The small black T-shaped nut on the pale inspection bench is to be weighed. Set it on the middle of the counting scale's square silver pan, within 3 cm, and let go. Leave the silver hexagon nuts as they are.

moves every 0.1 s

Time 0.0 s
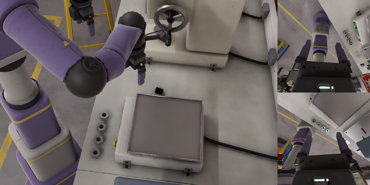C554 R500683402500600500562500422068e477624351 L459690457500600500562500421068e410646485

R498499500 L498499500
R498501500 L498501500
R498506500e500510502 L498506500e500510496
R498512500e500517501 L498513500e499520494
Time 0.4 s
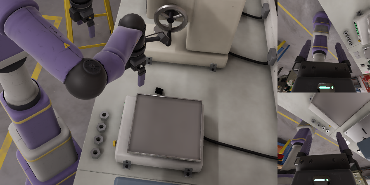C554 R500685402500600500562500422068e477626351 L459693457500600500562500421068e410648485

R498518500e500522502 L498518500e499525494
R498523500e500525502 L498523500e499526494
R498525500e500526502 L499526500e499526494
R498522500e500524502 L499523500e500524495
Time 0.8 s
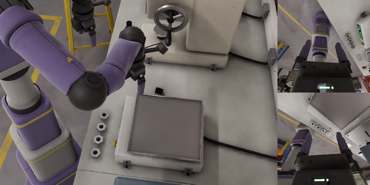C554 R500696402500600500562500422068e477636352 L459703457500600500562500421068e409660482

R498519500e500522502 L498519500e500523496
R498519500e501522502 L498518500e500522497
R498519500e501522502 L498519501e501522497
R499518500e501522501 L498519500e501522497
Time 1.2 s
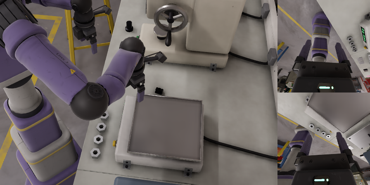C554 R500705402500600500562500422068e477645352 L459712457500600500562500421068e408670481

R499518500e501522501 L498519500e501522497
R498519500e501522501 L499519500e501522497
R498520500e500522501 L499520500e501523496
R498519500e500522501 L498520500e500523496
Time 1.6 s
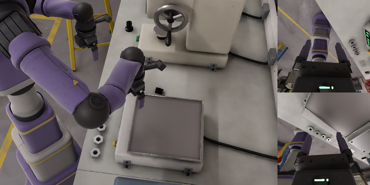C554 R500714402500600500562500422068e477654352 L459721457500600500562500421068e408680480

R498518500e500522501 L498518500e500523496
R498515500e501520501 L498515500e501523496
R498509500e501515500 L498510500e502519496
Le501509496
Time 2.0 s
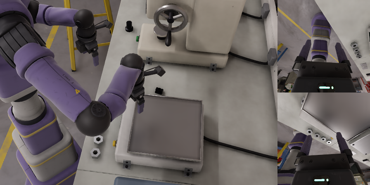C554 R500719402500600500562500422068e477662351 L459727457500600500562500421068e408690478

hold
hold
hold
hold
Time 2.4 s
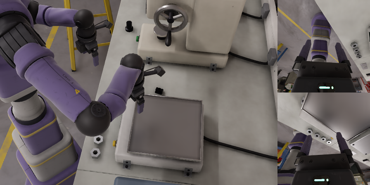C554 R500719402500600500562500422068e477662351 L459727457500600500562500421068e407691477

R503501510500505497472
R507502520500510493500
R509502526500513492500
R510502529500515491500
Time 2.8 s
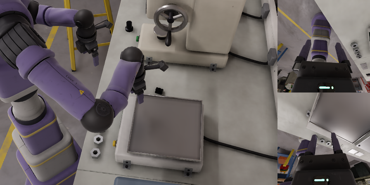C554 R504720411509600499549495413040e478669358 L459727457500600500562500421068e408691477

R510503530500516491500
R510503530500516491500
R510505529500515491500
R511507528500515491500
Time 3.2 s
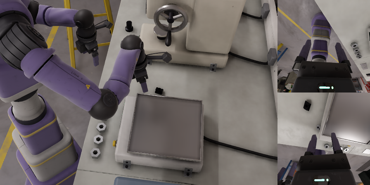C554 R509723424521598495525490404040e479677372 L459727457500600500562500421068e408691477

R511508527501516492500
R511510526501516492500
R511513523501516491500
R511516520502516491500
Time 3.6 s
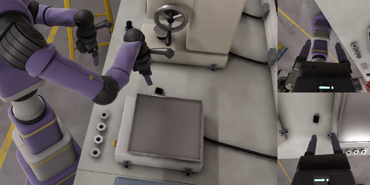C554 R515728435531595490499489401040e479682386 L459727457500600500562500421068e408691477

R512520516503515491500
R513524513504515491500
R512526508504514492500
R511526503504512493500
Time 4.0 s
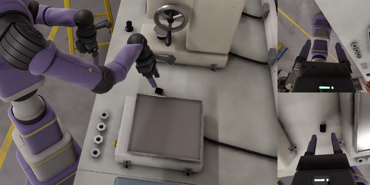C554 R521739440539591486476495403040e475684398 L459727457500600500562500421068e408691477

R509523499504509494500
R506517497504506496500
R502509497
R499502498501500499500
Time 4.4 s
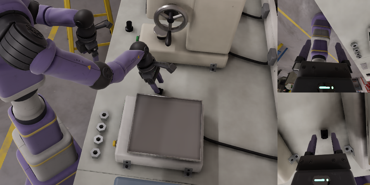C554 R524746440542590487469501405040e473685402 L459727457500600500562500421068e408691477

R498499499500500499500
hold
hold
hold
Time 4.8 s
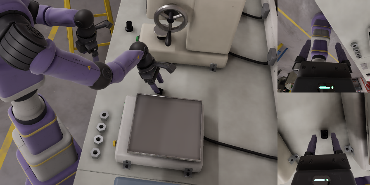C554 R524746440543589487469501405040e473685402 L459727457500600500562500421068e408691477

hold
R497498499
hold
R497498499
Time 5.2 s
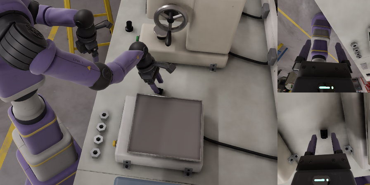C554 R524746440543589487469501405040e473685401 L459727457500600500562500421068e408691477

hold
hold
R500502499
R501506499
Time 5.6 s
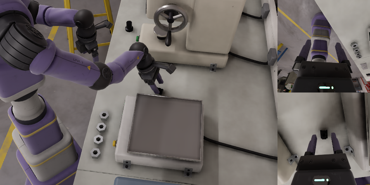C554 R524747439543589487469501405040e473685402 L459727457500600500562500421068e408691477

R500506499
R499505499
R499503499
hold
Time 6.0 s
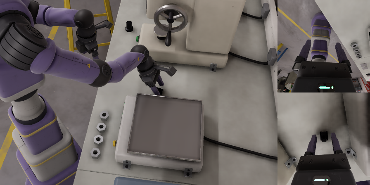C554 R525749439543589487469501405040e473685404 L459727457500600500562500421068e408691477

hold
R498499499500500500460
hold
R498498500
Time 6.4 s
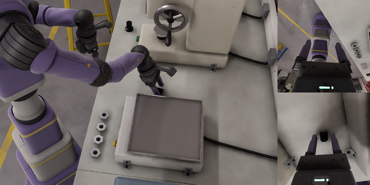C554 R525750439543590487469501405030e473684404 L459727457500600500562500421068e408691477

hold
hold
hold
R498497499
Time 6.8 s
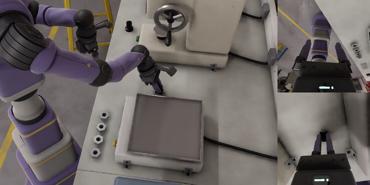C554 R525749439543590487469501405013e473684404 L459727457500600500562500421068e408691477

R496490499
R493481499
R491472499
R490468498
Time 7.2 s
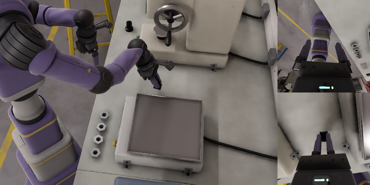C554 R522740439543589487469501405013e474685398 L459727457500600500562500421068e408691477

R493479498
hold
hold
R498498500
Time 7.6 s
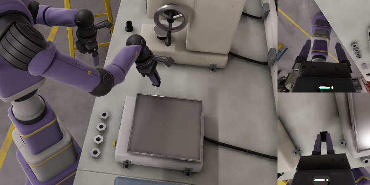C554 R521737439543590487469501405013e474685396 L459727457500600500562500421068e408691477

hold
hold
R498488496e506496496
R497476491e509494487
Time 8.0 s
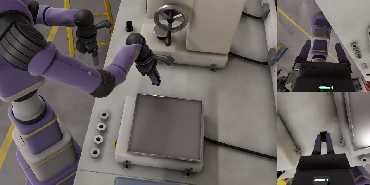C554 R521733438543589487469501405013e475685394 L459727457500600500562500421068e408691477

R498469480500501500500
R500466470
R503470460
R505477452
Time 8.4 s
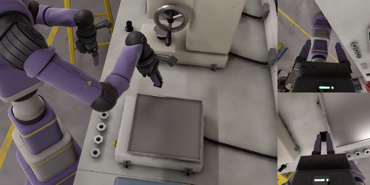C554 R522720423543590487468501405013e478681380 L459727457500600500562500421068e408691477

R506486449
R507495448
R508504450498501500500
R507511455
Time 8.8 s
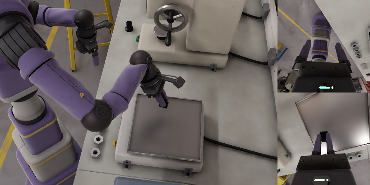C554 R526720401542589486468500405013e477675362 L459727457500600500562500421068e408691477

R506516464
R504518474
R501516485500501500500
R499512492
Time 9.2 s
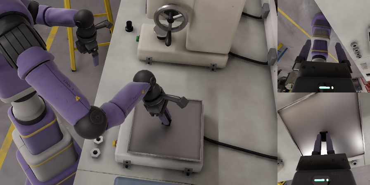C554 R528728391542590485467500406013e474673355 L459727457500600500562500421068e407691477

R499508497e501500502
R498505499e501500502
hold
R498500500
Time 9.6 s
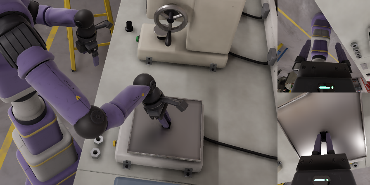C554 R528730390542590485467500406013e474673355 L459727457500600500562500421068e407691477

hold
hold
hold
R498499500500500500527
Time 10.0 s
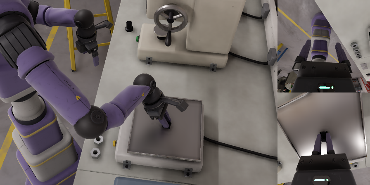C554 R528730390542590485467500406013e474673355 L459727457500600500562500421068e407691477

hold
hold
hold
hold
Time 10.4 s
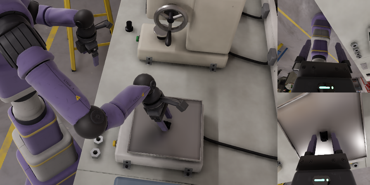C554 R528730390542590485467500406040e474673355 L459727457500600500562500421068e407691477

hold
R498493500
R497483501
R495472502
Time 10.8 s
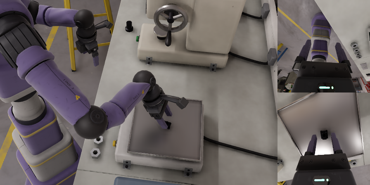C554 R528726391542590485467500406040e474671354 L459727457500600500562500421068e407691477

R494463503
R494461503
R494464502
R495469502
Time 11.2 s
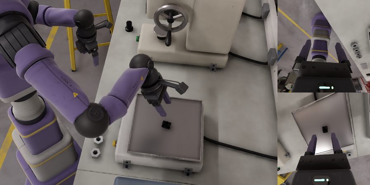C554 R526710392542589485467500406040e476664351 L459727457500600500562500421068e407691477

R496476501
R497484501
R497493500
hold
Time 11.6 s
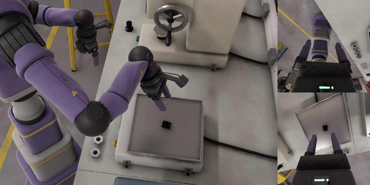C554 R525704392542590485467500406040e477661351 L459727457500600500562500421068e407691477

R498499500
hold
hold
hold
